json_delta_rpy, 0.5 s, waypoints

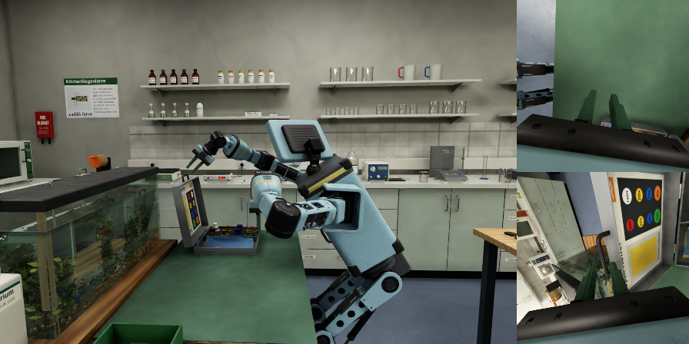R 755 -143 396, 70 1 -71, -71 0 -70, 25. L 365 222 184, 1 0 -100, 100 1 1, 25. Base. Camera 304 1542 579, 6 -99 -12, -100 -6 -1

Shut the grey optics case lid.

{"right": {"position": {"x": 34.4, "y": -1.5, "z": -35.2}, "rotation": {"roll": -0.1, "pitch": 0.0, "yaw": 0.0}}, "left": {"position": {"x": 0.1, "y": -0.2, "z": 0.1}}, "base": {"forward": 0.0, "left": 0.2, "turn_left": 0.0}}
